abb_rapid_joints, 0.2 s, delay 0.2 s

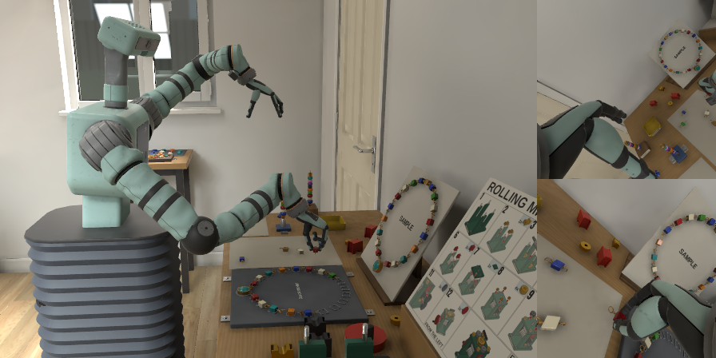R joints 46 23 -33 88 45 -104 88, 578 -135 48, -1 2 -100, 97 -24 -2, 2, tips 13 28 104, 13 50 105, 5 37 56. L joints 119 70 -78 116 119 -100 105, 457 136 392, 0 0 -100, -100 0 0, 81, tips 13 10 103, 18 -89 104, 3 -90 105. Torso joints 268. Base. Camera 352 -1386 567, 7 97 -24, 100 -8 -1
T_ROB_R: MoveAbsJ [45.6,22.9,-32.5,88.2,44.8,-104.1,87.5], vmax, fine, tool0;
T_ROB_R: g_MoveTo 2.4;
T_ROB_R: Set_thumb [12.6,28.3,103.9];
T_ROB_R: Set_index [13.2,50.1,104.6];
T_ROB_R: Set_middle [5.3,36.6,55.7];
T_ROB_L: MoveAbsJ [119.2,69.8,-78.1,116.5,118.5,-99.7,105.1], vmax, fine, tool0;
T_ROB_L: g_MoveTo 80.6;
T_ROB_L: Set_thumb [12.7,10.3,103.3];
T_ROB_L: Set_index [17.8,-89.0,104.3];
T_ROB_L: Set_middle [3.4,-89.5,105.2];
Set_torso [268.2];
Set_base [0.0,0.0,0.0];

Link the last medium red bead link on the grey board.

T_ROB_R: MoveAbsJ [39.1,27.1,-20.6,91.5,48.5,-114.1,98.9], vmax, fine, tool0;
T_ROB_R: g_MoveTo 0.0;
T_ROB_R: Set_thumb [13.6,33.4,102.1];
T_ROB_R: Set_index [14.2,45.5,103.1];
T_ROB_R: Set_middle [5.3,37.7,52.7];
T_ROB_L: MoveAbsJ [119.1,69.8,-78.1,116.5,118.5,-99.7,105.0], vmax, fine, tool0;
